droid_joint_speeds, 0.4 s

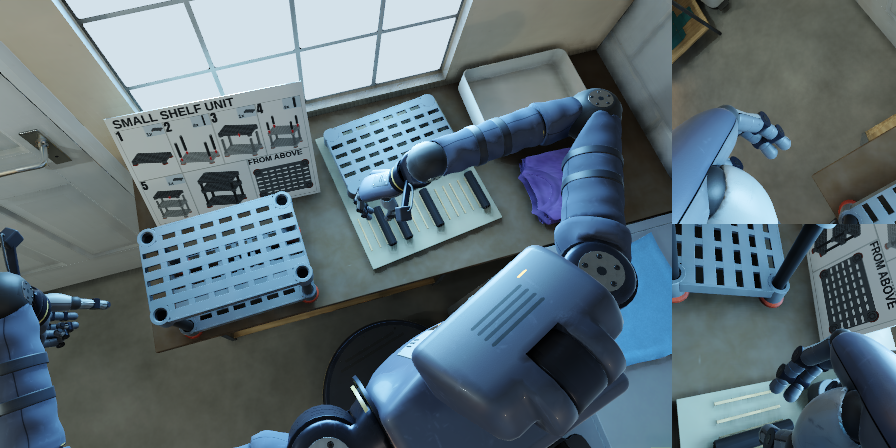R joints 81 49 -92 127 70 -63 42, 397 -90 1037, -25 -5 -97, 72 66 -22, 27, tips 15 26 125, 23 67 126, 6 68 125, -10 40 66, -21 39 60. L joints 98 79 -88 90 83 -100 86, 471 500 1155, -11 -46 -88, -21 -86 47, 72, tips 15 -3 124, 24 -90 125, 6 -90 125, -10 -40 66, -21 -39 60. Torso joints 807. Base. Camera 135 170 1976, 29 -17 -94, -51 -86 0

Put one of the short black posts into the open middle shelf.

[-0.03, 0.19, -0.14, 0.15, -0.09, 0.35, -0.69, 0.72, 0.000, 0.000, 0.000, 0.000, 0.000, 0.000, 0.000, 0.000, 0.000, 0.000, 0.000, 0.000, 0.000, 0.000, 0.000, 0.00, 0.01, 0.00, -0.03, 0.00, 0.00, -0.03, 0.25, 0.000, 0.000, 0.000, 0.000, 0.000, 0.000, 0.000, 0.000, 0.000, 0.000, 0.000, 0.000, 0.000, 0.000, 0.000, 0.002, 0.000, 0.000, 0.000]
